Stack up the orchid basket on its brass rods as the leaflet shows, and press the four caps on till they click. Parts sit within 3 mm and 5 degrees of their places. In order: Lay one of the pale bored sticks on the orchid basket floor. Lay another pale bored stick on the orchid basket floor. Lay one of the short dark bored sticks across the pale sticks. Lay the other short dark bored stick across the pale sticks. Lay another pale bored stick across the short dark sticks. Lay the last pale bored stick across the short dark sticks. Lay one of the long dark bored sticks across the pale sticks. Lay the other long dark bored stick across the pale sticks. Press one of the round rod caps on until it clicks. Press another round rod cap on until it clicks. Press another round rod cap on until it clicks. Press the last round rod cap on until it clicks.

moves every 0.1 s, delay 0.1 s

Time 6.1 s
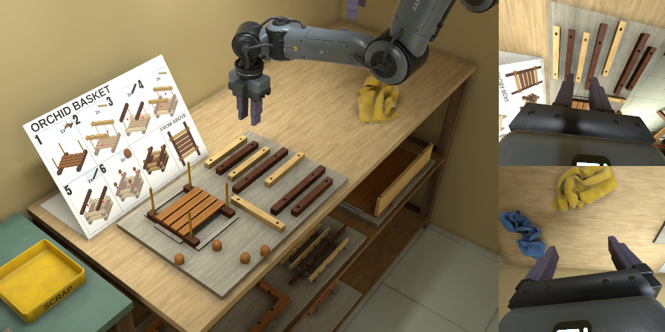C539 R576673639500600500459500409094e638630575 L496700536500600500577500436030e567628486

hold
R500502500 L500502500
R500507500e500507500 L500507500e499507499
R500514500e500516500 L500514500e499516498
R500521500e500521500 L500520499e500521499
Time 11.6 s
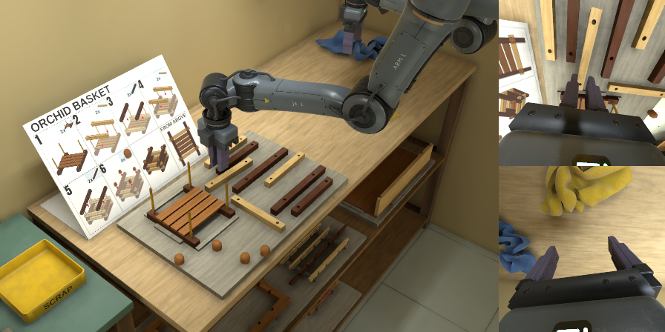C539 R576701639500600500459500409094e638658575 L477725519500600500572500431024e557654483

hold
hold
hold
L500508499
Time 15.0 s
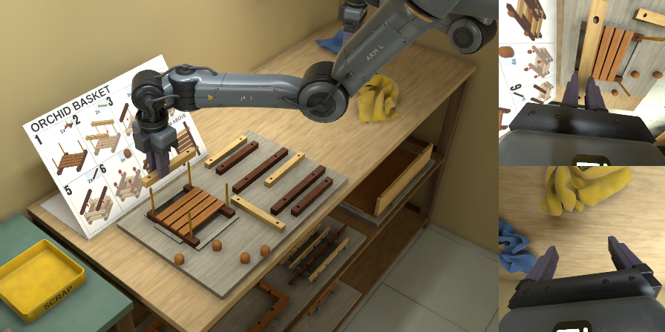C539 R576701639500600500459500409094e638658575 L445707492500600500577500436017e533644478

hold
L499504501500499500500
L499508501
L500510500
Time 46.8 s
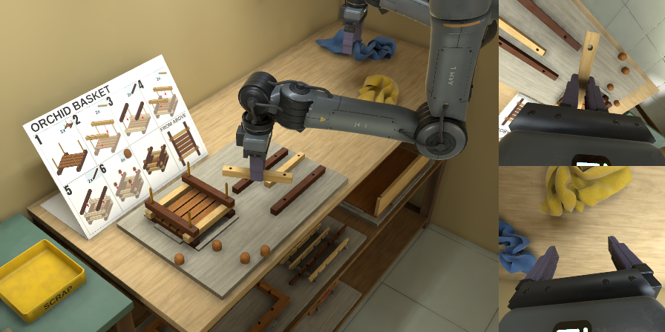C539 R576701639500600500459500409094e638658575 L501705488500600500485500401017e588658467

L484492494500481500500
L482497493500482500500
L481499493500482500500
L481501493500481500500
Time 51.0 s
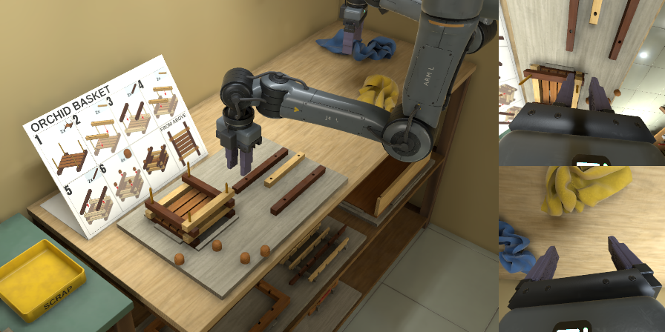C539 R576701639500600500459500409094e638658575 L492709499500600500577501436030e574659465

L533511537
L533513537
L532517536
L530520535
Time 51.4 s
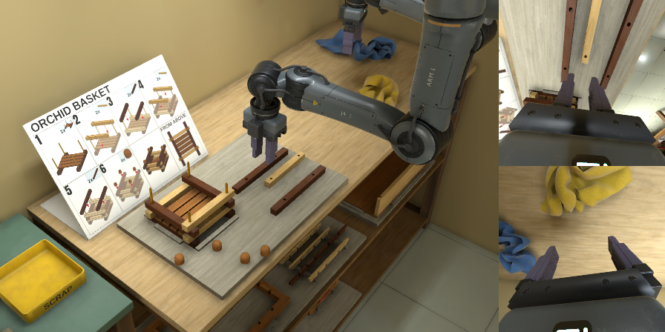C539 R576701639500600500459500409094e638658575 L507714516500600500578500437030e579659463

L528522533
L525524528
L517523519
L509518510500500500500
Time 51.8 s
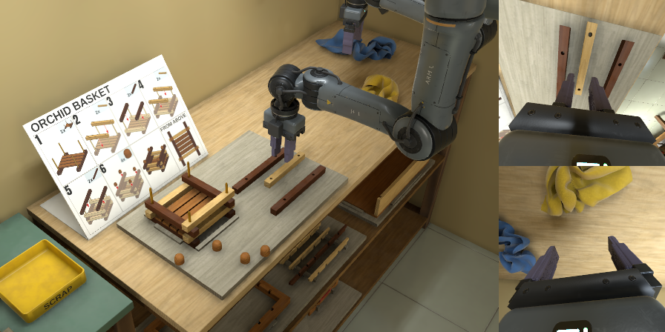C539 R576701639500600500459500409094e638658575 L519724529500600500578500437030e581659466

L503510504
hold
hold
hold
L500509499
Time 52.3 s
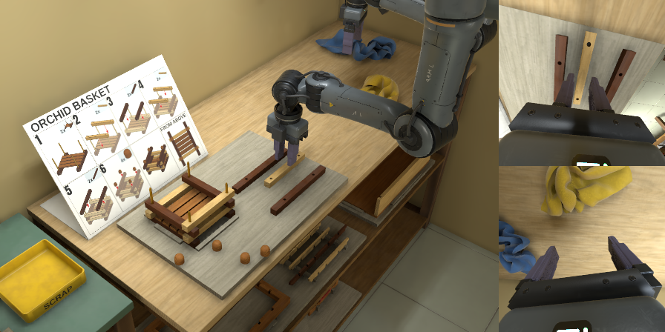C539 R576701639500600500459500409094e638658575 L520728531500600500578500437030e582659469

L500518499
L501519500
L500515500
L500509500
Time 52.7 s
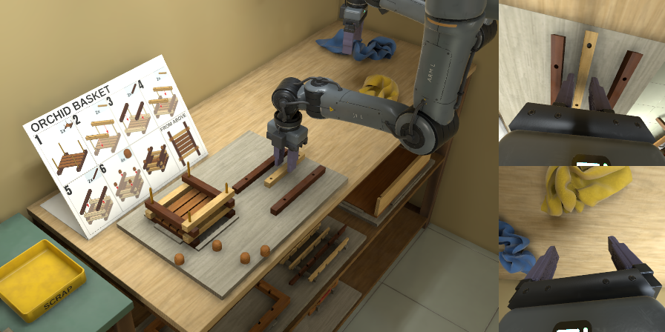C539 R576701639500600500459500409094e638658575 L520734530500600500578500437030e583658471

hold
hold
L500500500500500500470
hold
hold
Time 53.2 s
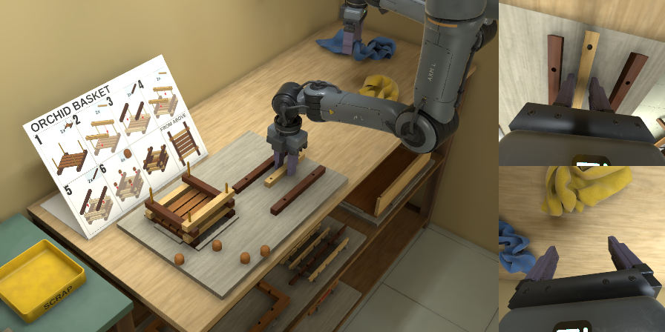C539 R576701639500600500459500409094e638658575 L520737530500600500578500437030e584658472

hold
hold
hold
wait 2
L497491499
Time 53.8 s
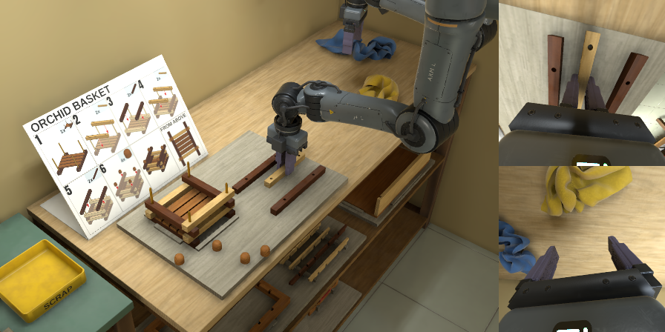C539 R576701639500600500459500409094e638658575 L520737530500600500578500437017e584658472

L493482496
L480480490
L467481485
L459479481
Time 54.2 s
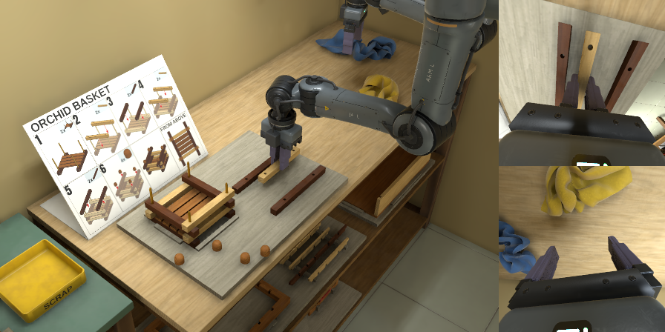C539 R576701639500600500459500409094e638658575 L514730527500600500578500437017e582659470

L458479480
L457479479
L456479480
L456480480
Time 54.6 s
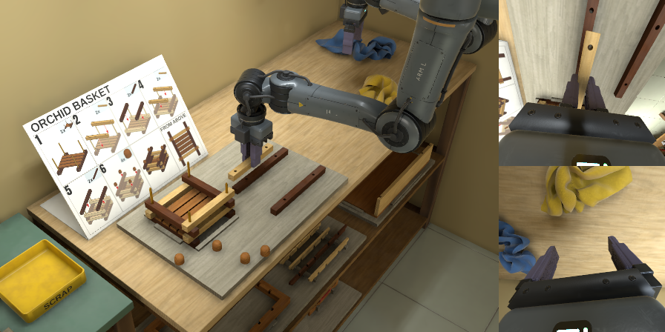C539 R576701639500600500459500409094e638658575 L495720519500600500578500437017e573658472

L456481480
L456481479
L456482479
L455484479
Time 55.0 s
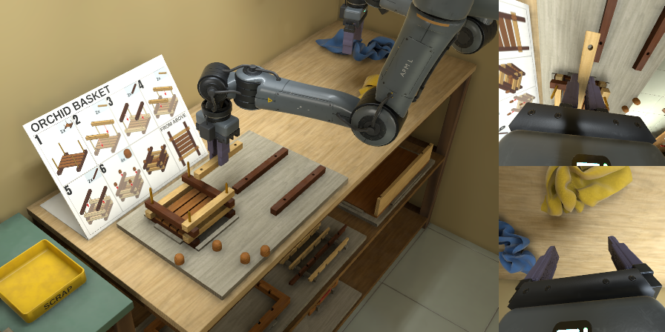C539 R576701639500600500459500409094e638658575 L475712510500600500578500437017e560656475

L455485479
L456489479
L460495481
L471503486
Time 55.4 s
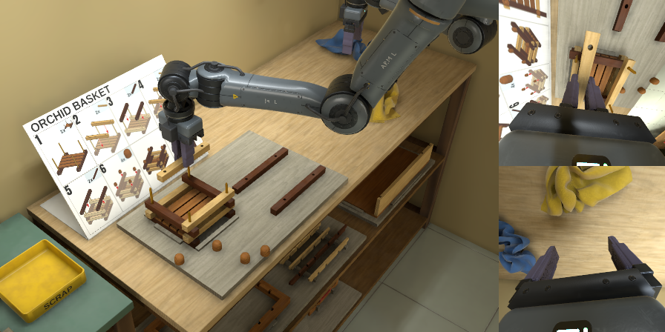C539 R576701639500600500459500409094e638658575 L456706501500600500578500437017e545651478

L483508492
L494507497500501500500
hold
hold
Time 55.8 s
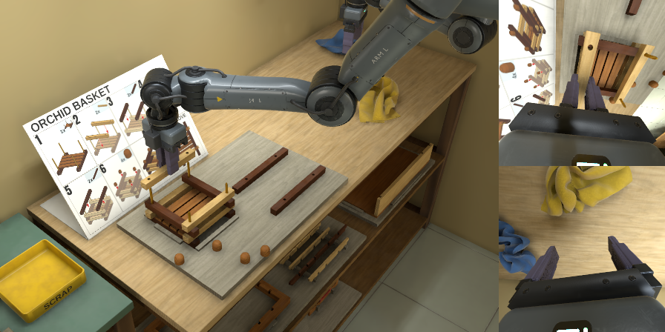C539 R576701639500600500459500409094e638658575 L449709497500600500577500436017e537647479

hold
L500504501
L500508501
L500510501
L500511500
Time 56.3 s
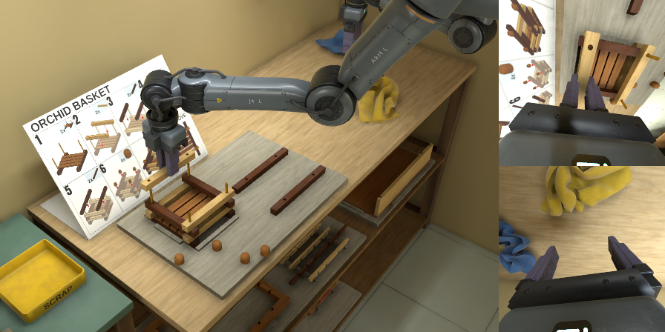C539 R576701639500600500459500409094e638658575 L449710498500600500577500436017e537646479

L500518500
L500524500
L500523500500500501500
L500517500500500501513
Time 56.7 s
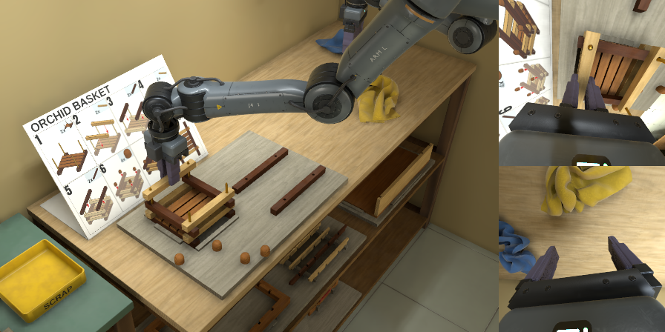C539 R576701639500600500459500409094e638658575 L449719498501600500577500436017e536646480

L500509500
hold
hold
hold
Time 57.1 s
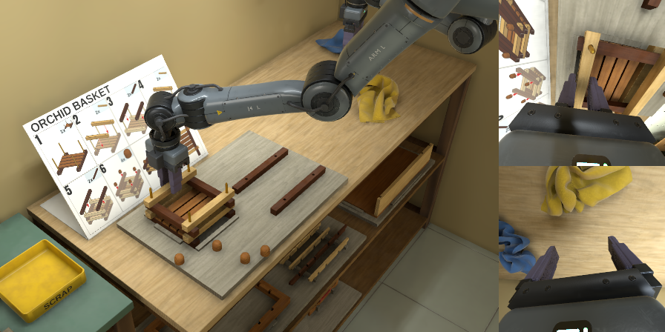C539 R576701639500600500459500409094e638658575 L449723498500600500577500436030e535645481

hold
L500487500
L501474499500502500500
L507472491500508500500
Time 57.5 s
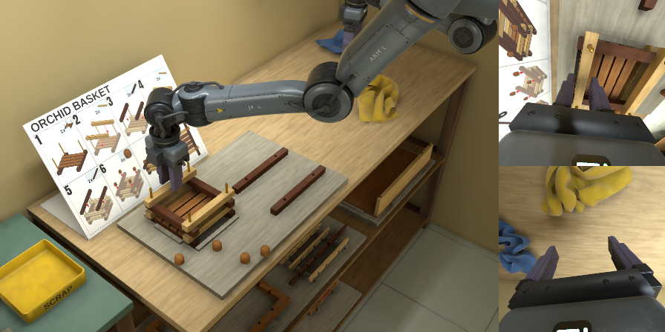C539 R576701639500600500459500409094e638658575 L449719498500600500577501436030e536645480

L514476483500514500508
L519484477500518500500
L520491475500519499500
L520495475500519499500
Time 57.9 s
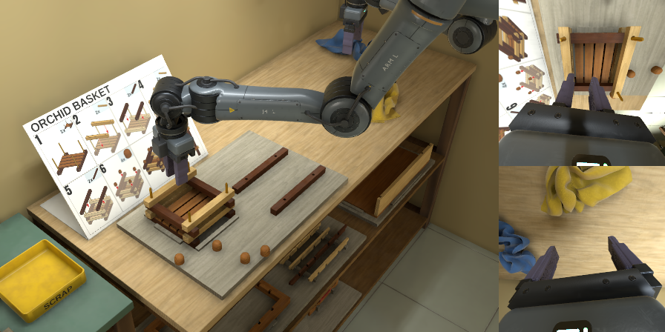C539 R576701639500600500459500409094e638658575 L455710490499600500561501421030e544651475

L520497475500519500500
L520499476499519500500
L520499476499519499500
L519499476500519499500
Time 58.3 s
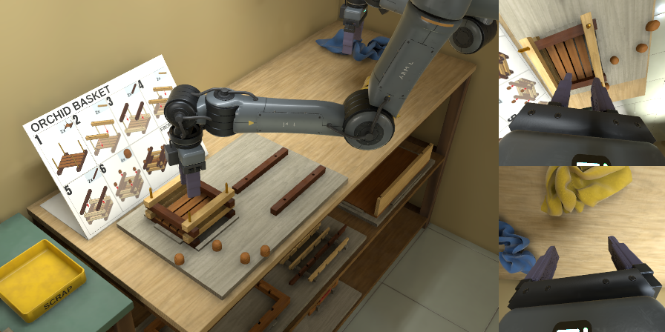C539 R576701639500600500459500409094e638658575 L464709479500600500535500406038e554655470

L519501477500519500500
L519504477500519500500
L518508477500518500500
L516515480500518500500
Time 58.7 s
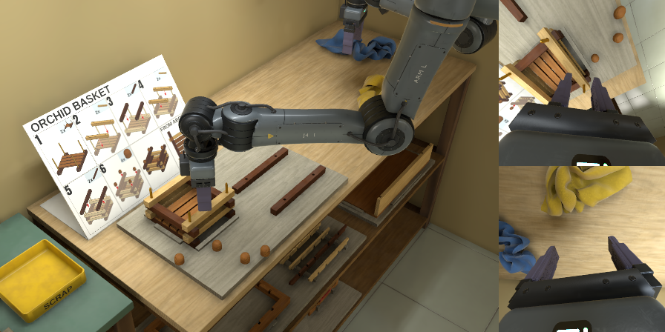C539 R576701639500600500459500409094e638658575 L473709468500600500506500400038e562657469

L514522484500519499500
L509528489500519500500
L504531494499517500500
L502527497499513500500
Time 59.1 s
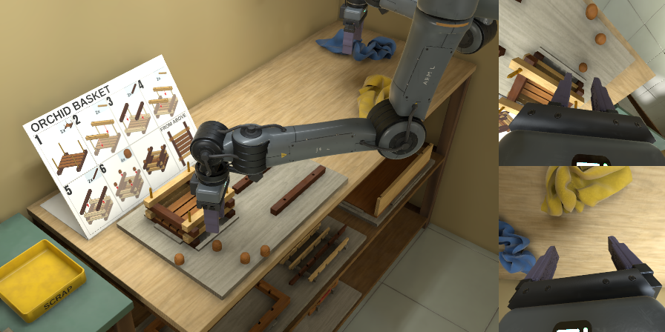C539 R576701639500600500459500409094e638658575 L478720462500600500478500403038e567658467

L500519499500509500500e496499490
L500510500
hold
hold
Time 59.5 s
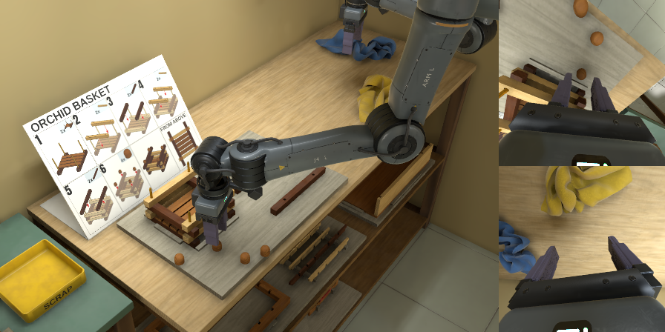C539 R576701639500600500459500409094e638658575 L478727462500600500467500406038e566657463

hold
hold
L500510500
L500520501
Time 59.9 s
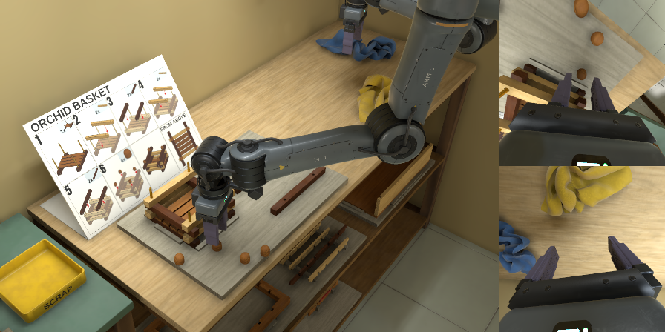C539 R576701639500600500459500409094e638658575 L478728462500600500467500406038e566657463

L500522500
L500518500
L500510500
hold
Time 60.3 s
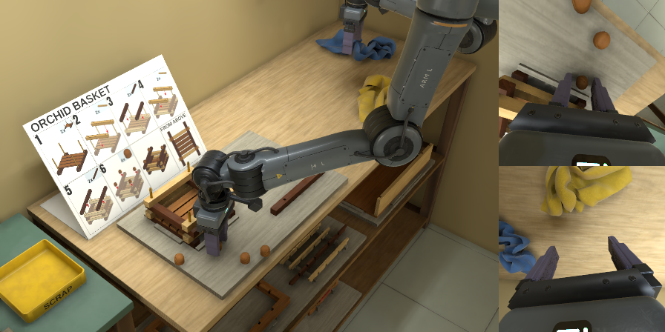C539 R576701639500600500459500409094e638658575 L478736462500600500467500406038e564657460

hold
L500500500500500500462
hold
hold
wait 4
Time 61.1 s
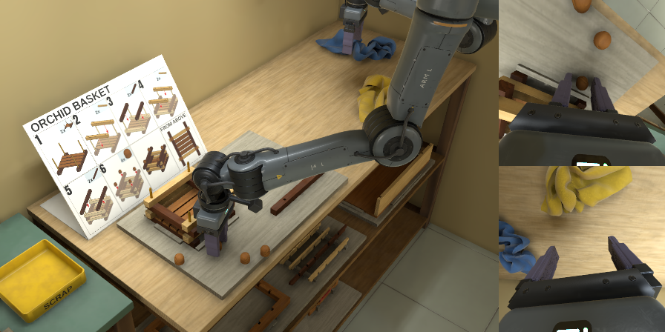C539 R576701639500600500459500409094e638658575 L478737462500600500467500406029e564657460

hold
hold
hold
L503495501
L508490502
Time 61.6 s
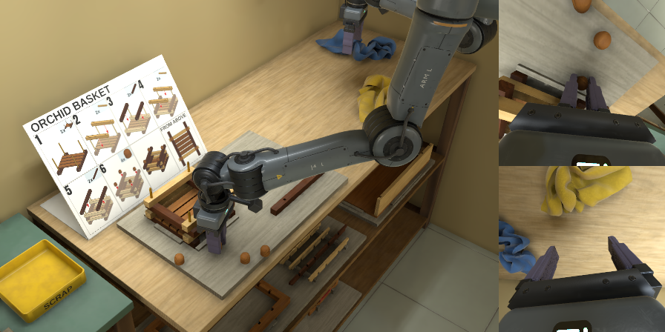C539 R576701639500600500459500409094e638658575 L478736462500600500467500406020e564657460

L516494503
L520500504
L514506502
L505509501
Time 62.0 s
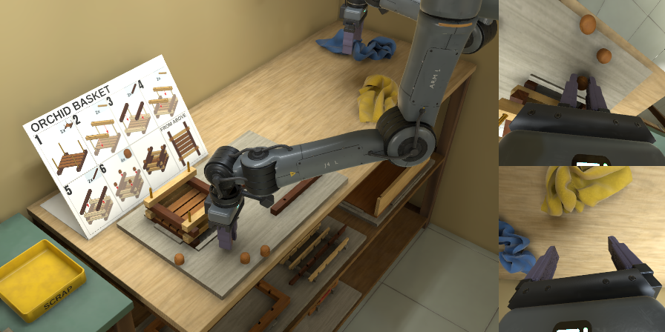C539 R576701639500600500459500409094e638658575 L485734463500600500467500406020e571658461

hold
L500502500500500500516
hold
L500500500
hold
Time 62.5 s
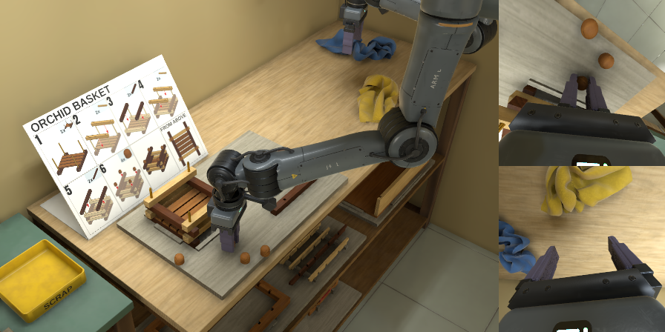C539 R576701639500600500459500409094e638658575 L485737463500600500467500406020e571658460

hold
hold
hold
hold
L500486500
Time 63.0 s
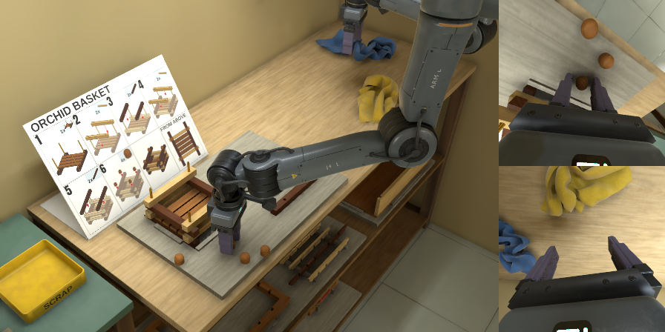C539 R576701639500600500459500409094e638658575 L485737463500600500467500406036e571658461

L500470501500497500500
L502459507500491500500
L504455514500485500495
L507460524500482500500
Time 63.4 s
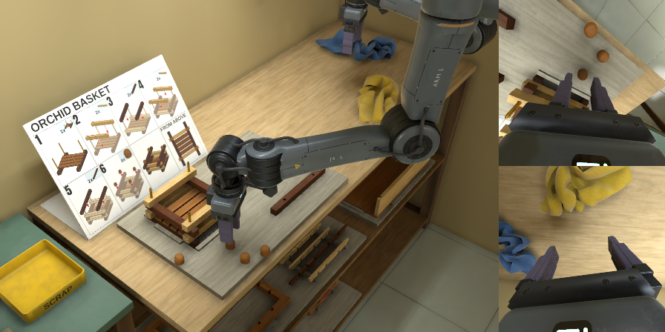C539 R576701639500600500459500409094e638658575 L485725464500600500473500404036e574659465

L509468532500481499500
L511478538500481499500
L512487541500481500500
L512495541500481500500
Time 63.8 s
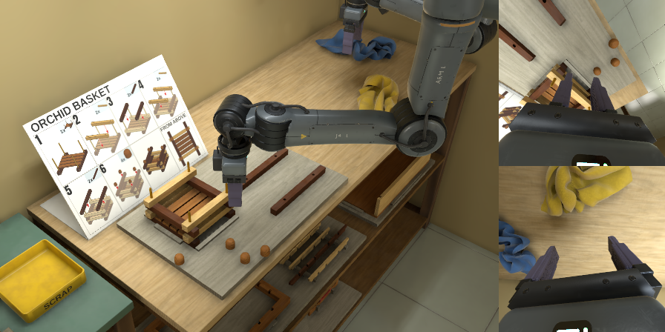C539 R576701639500600500459500409094e638658575 L489711478500600500501500400031e579659470

L511499540501481500500
L511503540501482500500
L511506541500482500500
L511509541500481500500
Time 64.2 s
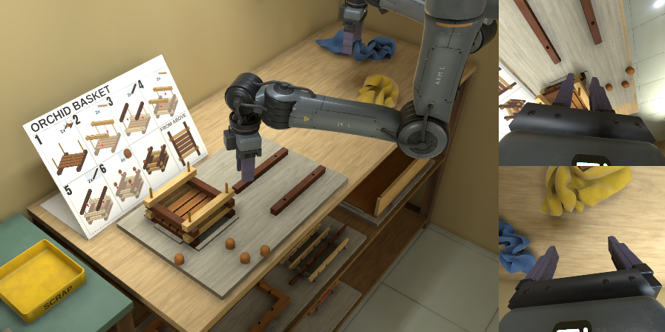C539 R576701639500600500459500409094e638658575 L494710496500600500530500405031e581659468

L511511540501481500500
L512515541501481500500
L511518541500482500500
L510522539500482500500
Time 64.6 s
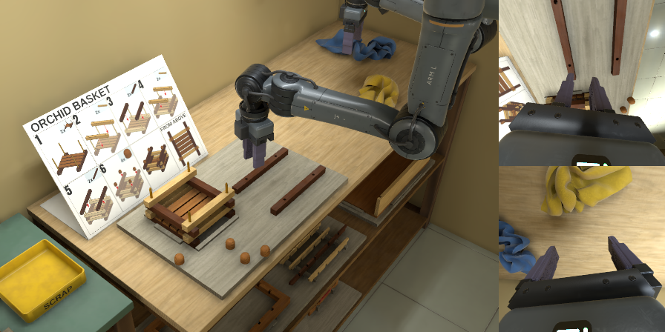C539 R576701639500600500459500409094e638658575 L500715514500600500556500417031e578659467

L510526536501483500500
L508525525501487500500
L504520514500492500500
L501510505500496501500
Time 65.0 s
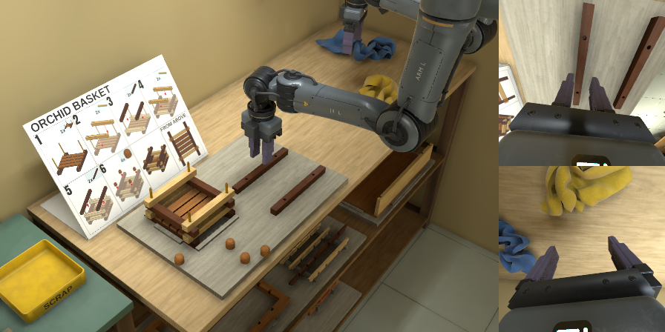C539 R576701639500600500459500409094e638658575 L504726529500600500575500434031e574658473

L500503501
hold
hold
L500508500
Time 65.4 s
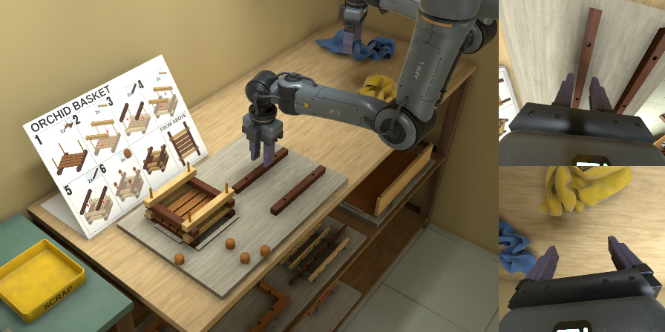C539 R576701639500600500459500409094e638658575 L504728530499600500577500436031e574658474

L500517500
L500519500
L500516500
L500509500
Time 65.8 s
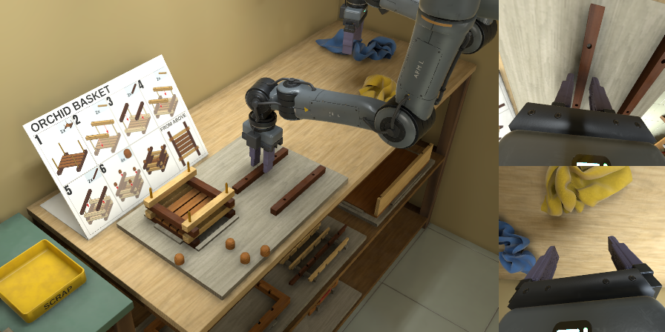C539 R576701639500600500459500409094e638658575 L504734530500600500577500436031e573658476

hold
hold
L499500500501500500469
hold
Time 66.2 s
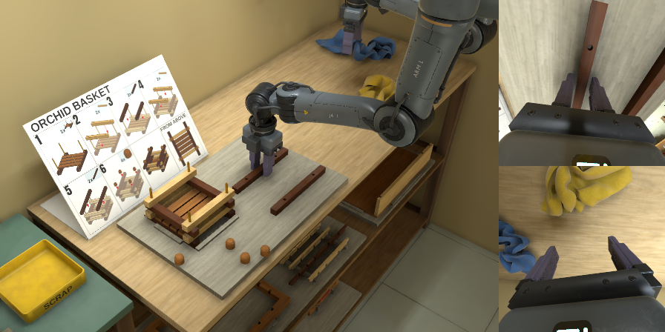C539 R576701639500600500459500409094e638658575 L504736530499600500577500436031e573658477

hold
hold
hold
hold
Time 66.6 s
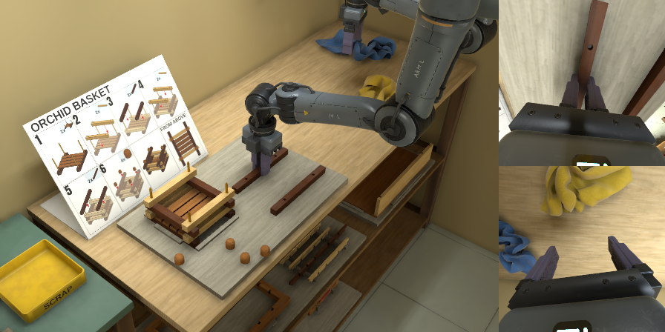C539 R576701639500600500459500409094e638658575 L504737530500600501577501436017e574658477

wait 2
L500489500500502500500
L499479499500505500500
L497476497500510500500
L495476495500515500500
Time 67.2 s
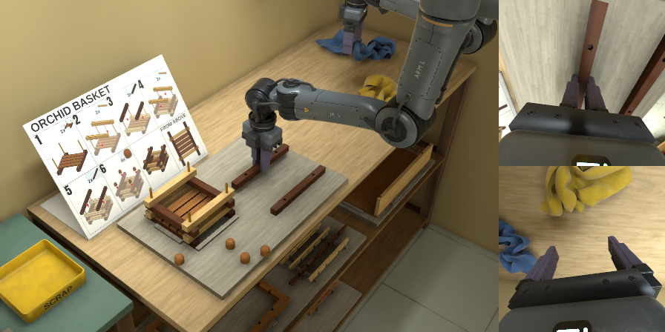C539 R576701639500600500459500409094e638658575 L504732530499600501575501434017e574658475

L493478493500517499500
L490481491499517499500
L488483490500518500500
L488485489500518500500
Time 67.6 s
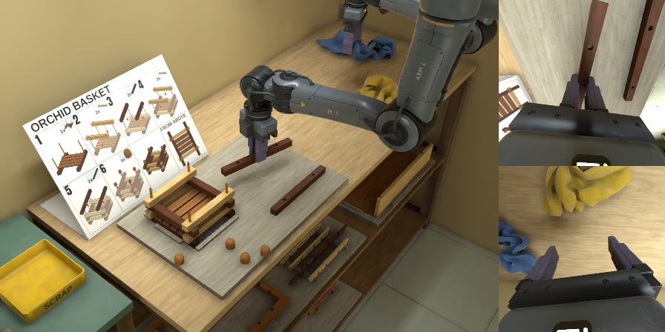C539 R576701639500600500459500409094e638658575 L501722527500600501556500417017e573658473

L489487489500517500500
L488488489500517500500
L487489489500517500500
L487489489499517500500
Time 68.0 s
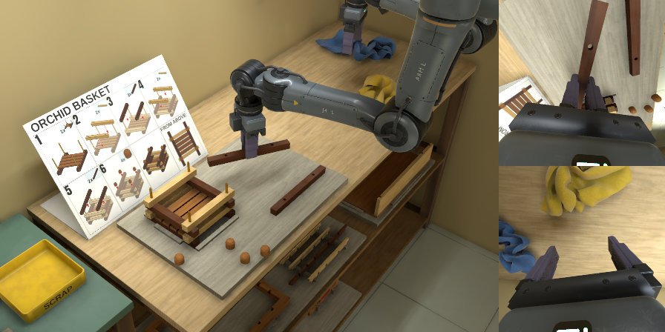C539 R576701639500600500459500409094e638658575 L496716522500600501532501405017e572658473

L487490488499517500500
L487491488500518500500
L487492488500518500500
L486493488500517500500
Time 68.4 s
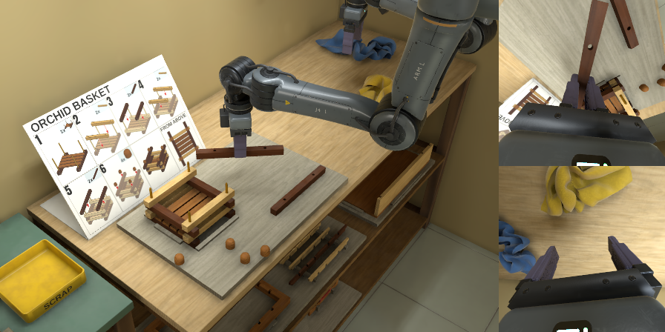C539 R576701639500600500459500409094e638658575 L490712517500600500505500400017e569658474

L486493487500517500500
L486493487500517500500
L485494486500517500500
L484495486500517500500
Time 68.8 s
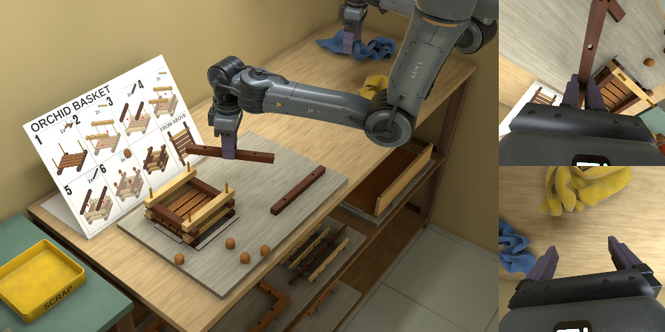C539 R576701639500600500459500409094e638658575 L484709511500600501478501402017e566657476

L484496485499517500500
L484496485499517500500
L483498484500517500500
L483501485500516500500
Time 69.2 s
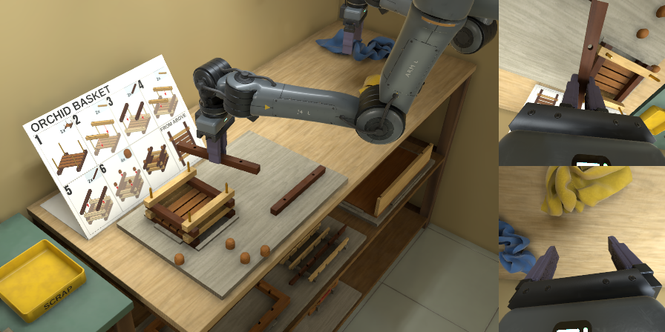C539 R576701639500600500459500409094e638658575 L476707505500600500453500412017e561656477

L488505489500512501500
L493506494500508501500
L498505497
hold
